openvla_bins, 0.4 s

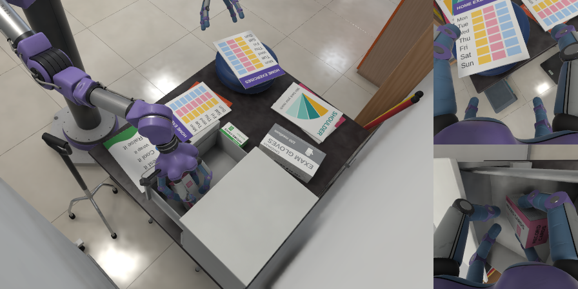R -72 144 1031, 32 76 56, 1 -60 80, 55, tips 0 -27 175, 48 -5 178, -5 48 178, -26 0 174. L 22 -562 1543, 24 93 27, -58 36 -73, 195, tips 0 110 179, 110 0 179, 0 -110 179, -110 0 179. Camera 1949, 10 -49 -86

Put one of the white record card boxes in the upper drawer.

126 135 140 140 118 135 52 128 128 128 128 128 128 128 128 128 128 128 128 128 128 128 128 128 128 255 128 128 128 128 128 128 128 128 128 128 128 128
